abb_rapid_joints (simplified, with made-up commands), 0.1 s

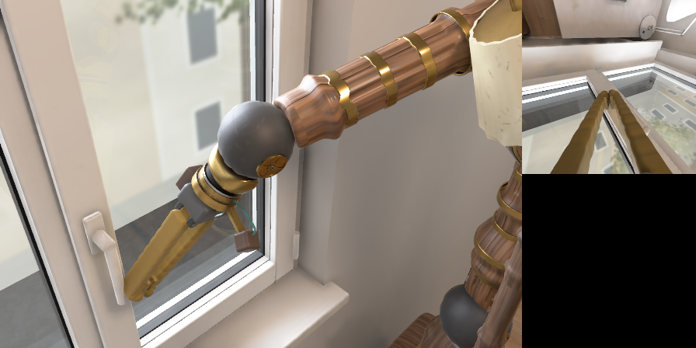R joints -68 -6 114 -18 42 74, 332 605 1255, 38 41 -83, -16 91 38, 0. Camera -187 832 1865, 59 -54 -60, -68 -73 0
MoveAbsJ [-68.2,-6.3,113.7,-17.9,41.6,73.9], v10, fine, tool0;
g_MoveTo 0.0;

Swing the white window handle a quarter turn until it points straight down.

MoveAbsJ [-67.9,-6.8,113.8,-16.5,42.0,71.6], v60, fine, tool0;
g_MoveTo 40.0;
